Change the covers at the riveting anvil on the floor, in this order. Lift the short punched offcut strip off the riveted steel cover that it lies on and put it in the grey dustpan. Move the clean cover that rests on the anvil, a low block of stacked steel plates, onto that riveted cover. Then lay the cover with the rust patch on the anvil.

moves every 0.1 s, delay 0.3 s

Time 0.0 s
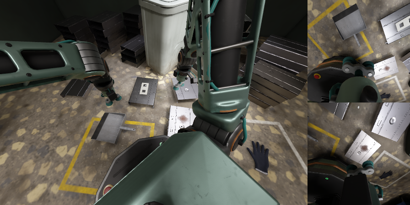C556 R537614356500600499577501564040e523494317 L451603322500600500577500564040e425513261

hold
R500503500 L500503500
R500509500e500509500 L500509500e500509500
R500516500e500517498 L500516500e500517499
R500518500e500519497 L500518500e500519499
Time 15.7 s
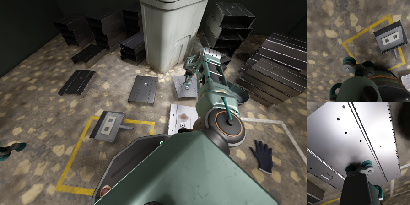C556 R577678420511599493598488484000e563574365 L371604265500600500577500564040e385510204

R499465500502500501500
R497460500502499501500
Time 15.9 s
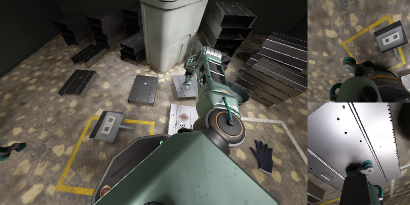C556 R577677419511599494598488485000e564573364 L370603265500600499577500564040e385509203

R487461501502495501500
R474466502501491501500
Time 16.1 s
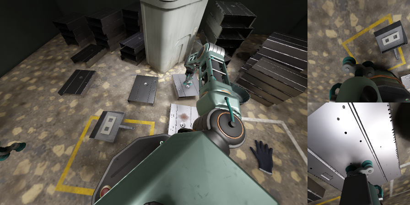C556 R577673419511599495598489485000e566568363 L370603265500600499577500564040e385509203

R459480502500486500500
R450492502500483500500e477492504
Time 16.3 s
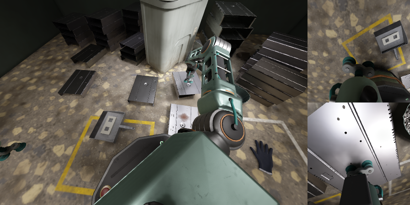C556 R577665419511599497598489485000e568561362 L370603265500600499577500564040e385509203

R446498502500481501500e474497505
R446498502500481502500
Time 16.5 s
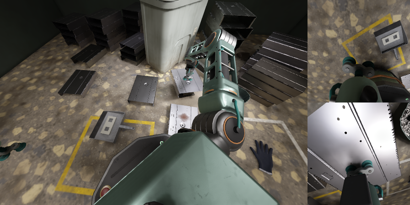C556 R571658419511599499599489492000e567554362 L370603265500600499577500564040e385509204

R446497502500481502500
R446498502499481501500
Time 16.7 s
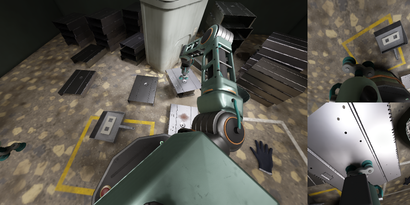C556 R561657420512599501599488505000e562552362 L371603265500600499577500564040e385509204

R446498502499481501500
R446497501500481501500
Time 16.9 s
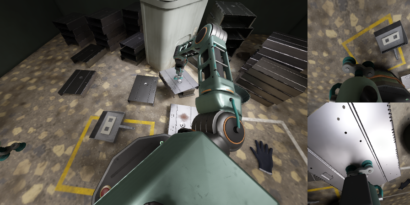C556 R549657420511599502597489519000e555551363 L370603265500600499577500564040e385509203

R446497501500481501500
R447498502500481500500
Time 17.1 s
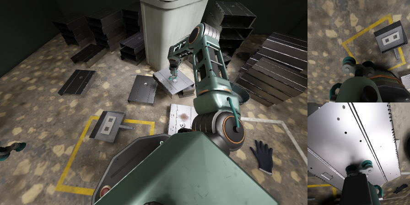C556 R538658420510599504594489534000e548551364 L370603265500600499577500564040e385509203

R447498502500481501500
R447497501500481501500
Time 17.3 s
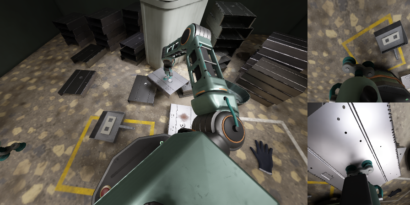C556 R526658420509599505588489547000e540552364 L370603265500600499577500564040e385509203

R446497501500481500500
R447498501500482500500
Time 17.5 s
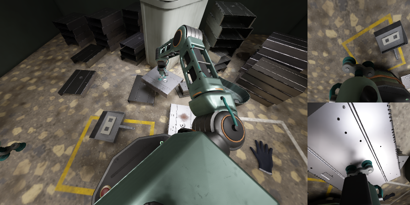C556 R515658421509599506580489559000e532553363 L370603265500600499577500564040e385509203

R447500502500482501500
R450502502500482501500
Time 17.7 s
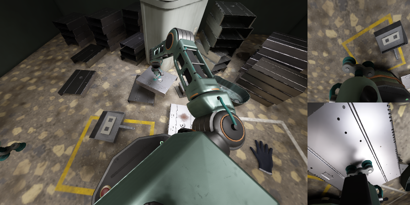C556 R503658421507599508570489571000e524554362 L370603265500600499577500564040e385509203

R461513501500486500500
R475523501500491500500
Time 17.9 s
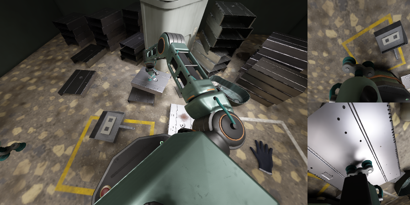C556 R492659421507599508559489580000e516557360 L371603265500600499577500564040e385509203

R488525500500496501500
R496518500
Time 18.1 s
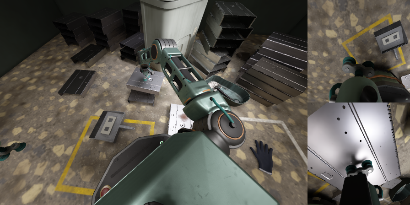C556 R481660421505599509548490587000e509562358 L371603265500600499577500564040e385509203

R500508501500500500500
hold
